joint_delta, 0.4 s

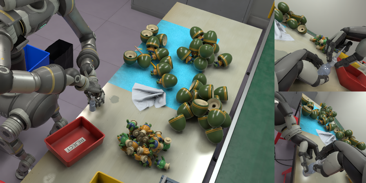R joints 136 54 -122 126 -114 29 -150, 582 -87 835, -2 8 -100, 57 82 6, 11, tips 13 28 104, 19 49 104, 5 53 104, -8 36 47, -19 35 43. L joints 48 29 -57 116 -17 -28 127, 587 -82 790, 17 -95 -25, -98 -18 -1, 22, tips 14 -21 105, 20 -56 106, 6 -56 106, -9 -36 47, -18 -35 43. Torso joints 123. Camera 1159 -1114 1959, -25 70 -67, 90 43 11

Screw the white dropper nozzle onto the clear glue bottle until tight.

R497499500498497499501489t502518494i499494498m500488495r500500500l500500500 L500499498496501499500485t501476492i499512497m499513495r500500500l500500500
